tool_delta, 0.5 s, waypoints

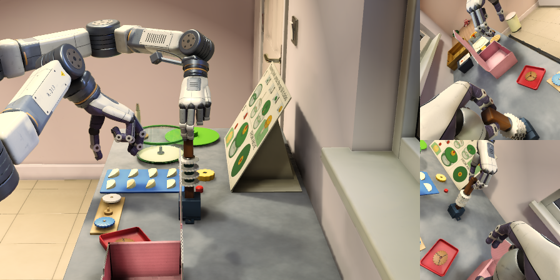R -198 469 1239, 0 100 0, 90 0 45, 58, tips 15 10 124, 24 83 126, 7 83 125, -10 40 66, -21 39 59. L -53 509 1469, 0 100 0, 3 0 100, 17, tips 15 -33 123, 22 -65 125, 7 -65 124, -10 -43 56, -22 -42 51. Base. Camera 736, 0 34 94, 100 0 0

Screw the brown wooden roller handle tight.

R500500500500500500501t500500500i500500500m500500500r500500500l500500500 L500499501500499571485t503464482i498519493m499518492r500500500l500500500
